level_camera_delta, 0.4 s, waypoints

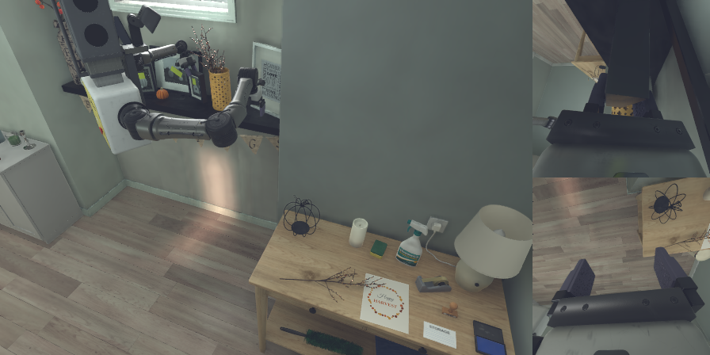R -69 687 1381, 5 99 12, 94 0 -35, 94. L -492 780 2117, 38 86 -34, 68 0 74, 40. Base. Camera 1380, 0 62 79, 100 0 0

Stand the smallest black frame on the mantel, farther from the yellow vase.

R500500500 L413495499500474499493 B500500500
